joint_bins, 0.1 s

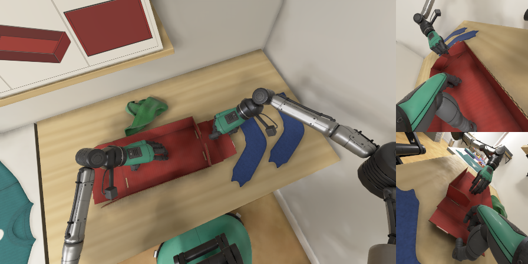R joints 71 57 -82 79 122 -61 -82, 500 -237 17, 0 8 -100, 4 100 8, 24, tips 17 19 107, 17 73 108, 6 44 74, -10 40 66, -22 39 59. L joints 41 19 -33 82 66 -82 -60, 505 47 15, 2 -3 -100, 0 100 -3, 96, tips 15 11 122, 21 -106 124, 4 -106 125, -13 -107 122, -28 -103 103. Torso joints 241. Base. Camera 300 -54 676, 35 -14 -93, -38 -93 0

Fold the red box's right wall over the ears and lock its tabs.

129 129 129 130 127 127 130 24 128 128 128 128 128 128 128 128 128 128 128 128 128 128 128 128 128 128 128 128 128 128 232 128 128 128 128 128 128 128 128 128 128 128 128 128 128 128 128 128 128 128
